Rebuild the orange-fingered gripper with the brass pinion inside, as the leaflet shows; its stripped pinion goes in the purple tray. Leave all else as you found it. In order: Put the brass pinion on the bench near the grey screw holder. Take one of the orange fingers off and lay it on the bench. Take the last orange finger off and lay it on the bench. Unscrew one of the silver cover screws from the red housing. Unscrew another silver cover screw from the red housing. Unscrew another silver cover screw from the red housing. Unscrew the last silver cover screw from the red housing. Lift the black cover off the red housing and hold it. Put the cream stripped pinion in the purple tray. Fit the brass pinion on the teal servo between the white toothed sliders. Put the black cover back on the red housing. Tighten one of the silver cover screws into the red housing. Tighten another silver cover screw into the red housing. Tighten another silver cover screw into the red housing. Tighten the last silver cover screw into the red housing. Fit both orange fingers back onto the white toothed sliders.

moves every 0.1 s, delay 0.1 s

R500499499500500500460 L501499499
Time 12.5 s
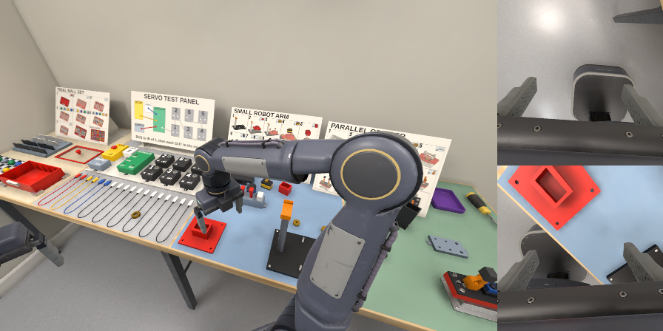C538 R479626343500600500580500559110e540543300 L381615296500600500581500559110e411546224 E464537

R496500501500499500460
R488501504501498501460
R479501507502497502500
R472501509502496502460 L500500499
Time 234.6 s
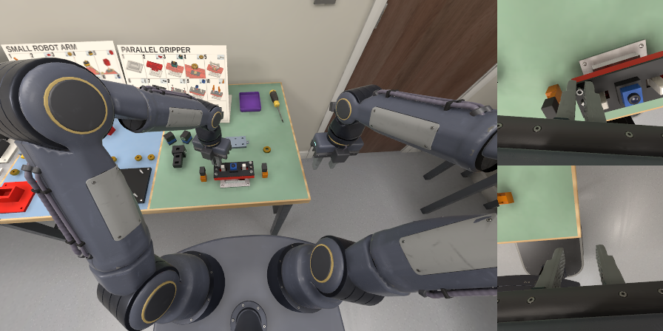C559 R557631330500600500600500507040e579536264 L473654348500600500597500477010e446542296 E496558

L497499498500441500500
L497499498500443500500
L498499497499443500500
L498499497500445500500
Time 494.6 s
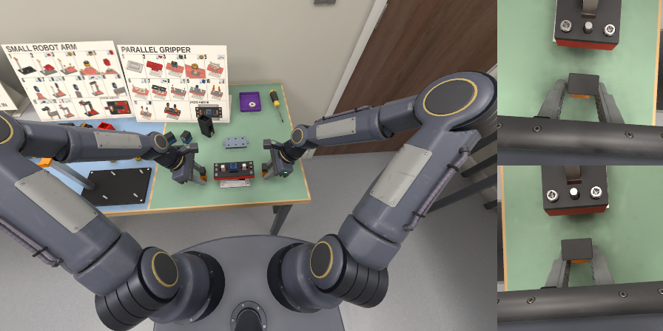C558 R517665348453588496491500600022e586556316 L460665344547588503507500400031e404554298 E496558

hold
hold
hold
R500492500 L500492499
R500480500 L500480499
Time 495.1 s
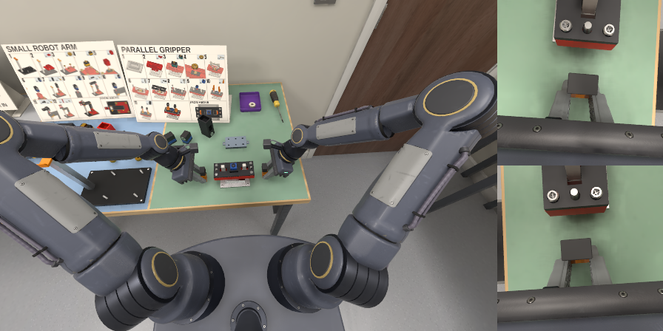C558 R516665348453588496491500600021e586556316 L460665344547588503507500400021e404554298 E496558

R500467499 L501467499
R501458499 L501458499
R499457499 L502457499
R496462499 L504461500
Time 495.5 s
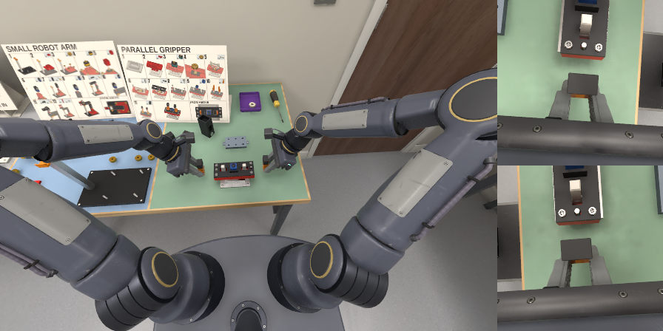C558 R517650348454588496491500600021e586549308 L460650344547588504508500400021e406548290 E496558

R488472499 L511472501
R479482498 L521482501
R471491497500501500500 L530490501
R466496497 L535496502
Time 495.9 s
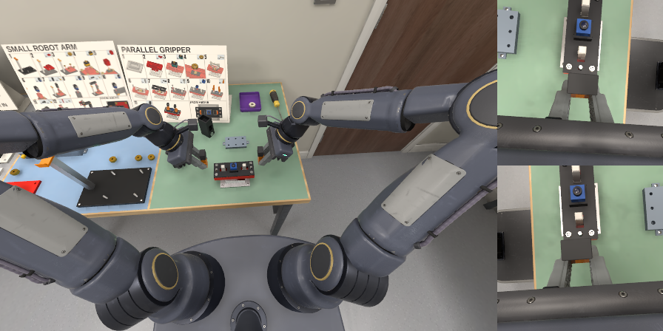C559 R510643345454588496491500600021e583548299 L467643341547588503507500400021e410546282 E496558

R467500497 L533501501
R477505498 L523504501
R487506498 L514505500
R494504498 L506505499
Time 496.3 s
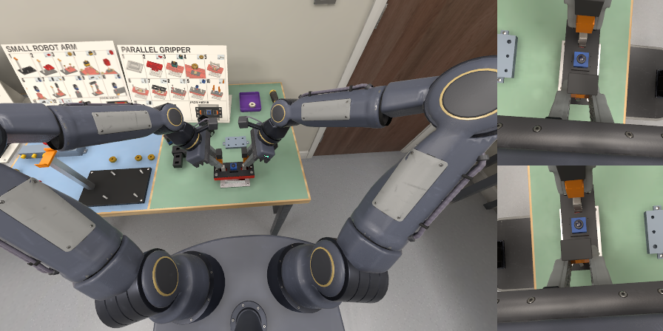C558 R498641347454588496492500600021e577545308 L479640345547588503507500400021e414543290 E496558

R499502499
L500500499
hold
R500499499500501500500
